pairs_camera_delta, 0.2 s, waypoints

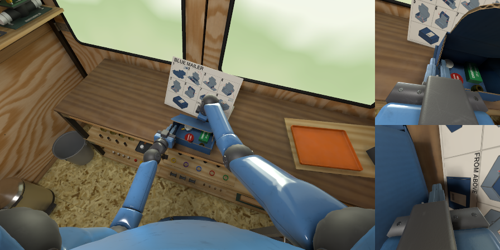R 81 -40 995, -10 29 95, 40 -87 30, 0. L -77 15 903, 34 -57 75, 94 27 -22, 13. Base. Head 0 56. Camera 860, 0 -56 -83

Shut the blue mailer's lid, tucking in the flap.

R: position x=-1 y=+3 z=+1 rotation rx=+0.2 ry=+0.1 rz=+0.1 | L: position x=-4 y=+5 z=-14 | base forward=+0 left=+0 turn_left=+0.0
